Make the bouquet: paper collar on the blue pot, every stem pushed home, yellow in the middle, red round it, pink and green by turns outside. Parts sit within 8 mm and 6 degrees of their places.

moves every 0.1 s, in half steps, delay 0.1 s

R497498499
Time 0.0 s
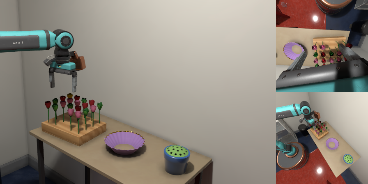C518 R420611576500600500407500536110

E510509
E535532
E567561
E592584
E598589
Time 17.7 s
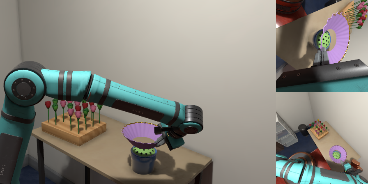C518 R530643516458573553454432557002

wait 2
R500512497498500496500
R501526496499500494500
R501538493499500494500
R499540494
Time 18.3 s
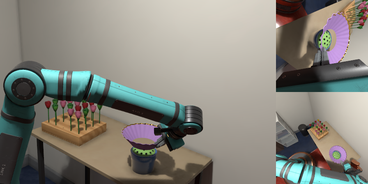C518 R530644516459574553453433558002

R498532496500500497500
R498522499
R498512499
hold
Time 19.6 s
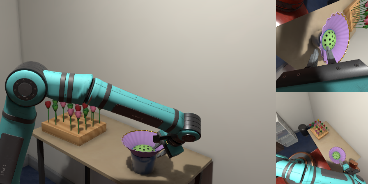C518 R530651515460575553452434558026

R515444473498500499500
R508420478495502496500
R484416507495502493500
R448430545492504491500
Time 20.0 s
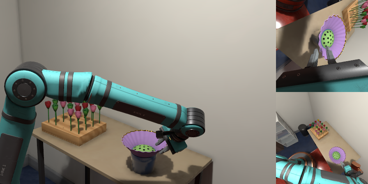C518 R532643512461576552452435559026

R423450579491504489514
R406468599489506488500
R401472605487506487500
R399474606487506487500
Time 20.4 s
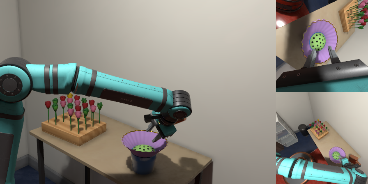C518 R522636523466580549450441563040

R398474605489506488500
R398474608489506488500
R398476608490506487500
R397476607490506487500
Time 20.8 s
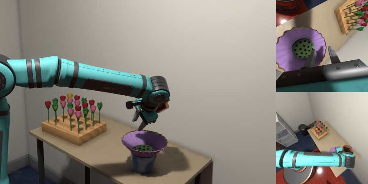C518 R507632540473586544448448568040

R398478608490506487500
R398478608489504489500
R397482610489504489500
R397484608489504489500
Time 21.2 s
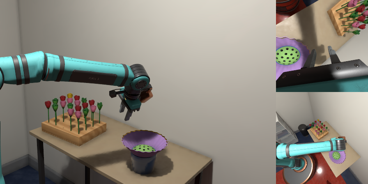C518 R492629556480590539447456573040

R398488608490506487500
R396488607490506487500
R396492609490506487500
R396494610490506487500
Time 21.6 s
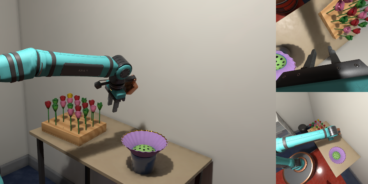C518 R477628573487593534447465577040

R397498610491506488500
R398498609491506489500
R397500608491506489500
R398504609488504489500
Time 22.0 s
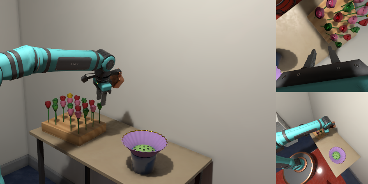C518 R461628590494596528447473580040

R398508610488504489500
R397510609488504489500
R398510609489506488500
R397512609489506488500
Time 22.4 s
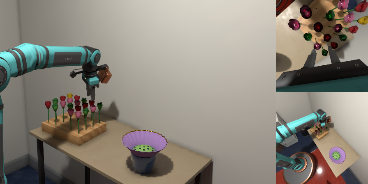C518 R446629606500598522448482583040

R397512609489506488500
R399514608491504489500
R398512608491504489500
R399512606490506489500
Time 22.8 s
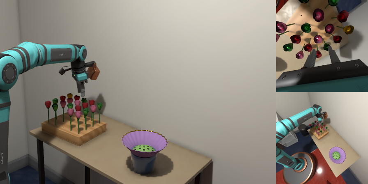C518 R431631623507598516449490586040

R403512601490506489500
R413512591489506491500
R432508570493504493500
R454504547
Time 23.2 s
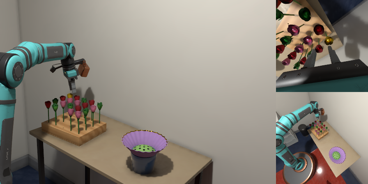C518 R416633639514599510451498587040

R475500525
R489498510498500499500
hold
hold
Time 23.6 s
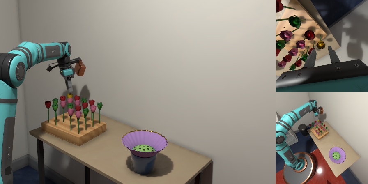C518 R412634643515599508452500588040

hold
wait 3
R505498496
hold
hold
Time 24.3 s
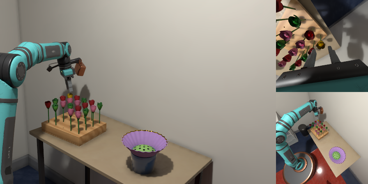C518 R412634644515599508452501588040

hold
hold
R501514498502500501497
R501532498
R501552498
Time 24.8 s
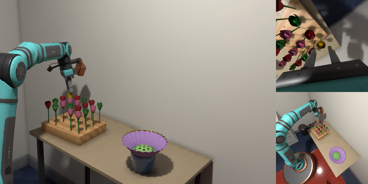C518 R412634643515599508452501588039

R501560498
R499552497
R499538497
hold
